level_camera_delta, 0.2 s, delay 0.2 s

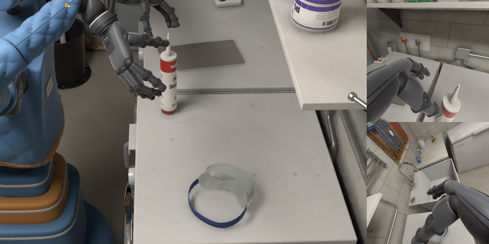R -39 739 1008, 87 48 10, -9 36 -93, 96, tips 17 -13 122, 29 106 124, 6 107 125, -18 107 121. L -52 929 1451, 40 80 -45, -75 0 -66, 79, tips 17 -1 125, 28 -95 126, 6 -98 125, -17 -98 121. Camera 1194, 1 67 75, 100 -1 0

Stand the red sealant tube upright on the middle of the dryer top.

R500500500500500500500 L496510473506507505507t500505498i500497498m500500500r500500500
